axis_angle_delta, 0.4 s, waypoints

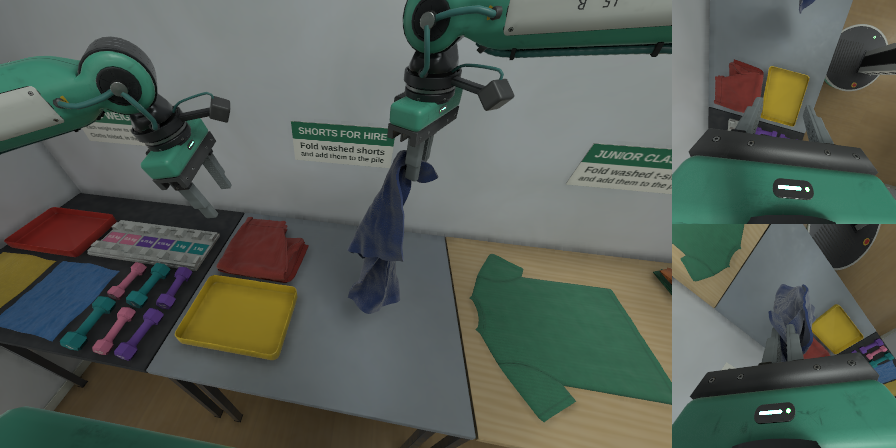R 544 -58 1396, 3 -5 -100, -81 59 -6, 9. L 489 281 1344, 16 -19 -97, -99 -5 -15, 60. Base. Head 9 43. Camera 137 14 1642, 72 11 -69, 15 -99 0

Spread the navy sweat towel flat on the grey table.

right position: 3.5 -0.2 0.3; rotation: 0.14 -0.16 -0.98 14.7; gripper: 0.6
left position: 0.0 0.0 0.0
base: 0.0 0.0 0.0
head: -0.4 0.9
